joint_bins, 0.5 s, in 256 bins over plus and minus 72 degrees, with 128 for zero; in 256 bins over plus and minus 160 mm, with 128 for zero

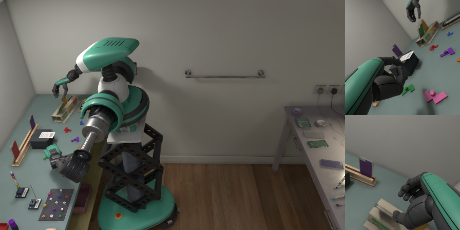R joints -8 60 11 120 64 -49 24, 479 -300 165, 14 35 -93, 99 3 16, 30, tips 15 24 124, 21 69 126, 4 69 125, -13 70 122, -28 72 110. L joints 61 83 -100 125 48 9 7, 369 144 74, 29 -41 -87, -50 71 -50, 0, tips 33 -78 94, 29 -110 121, 5 -40 64, -10 -37 58, -22 -37 54. Torso joints 255. Base. Camera -348 1343 1322, 4 -79 -61, -100 -5 0

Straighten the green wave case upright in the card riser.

109 105 126 151 68 141 135 80 128 128 128 128 128 128 128 128 128 128 128 128 128 128 128 128 128 128 128 128 128 128 0 128 128 128 128 128 128 128 128 128 128 128 128 128 128 128 128 128 128 128
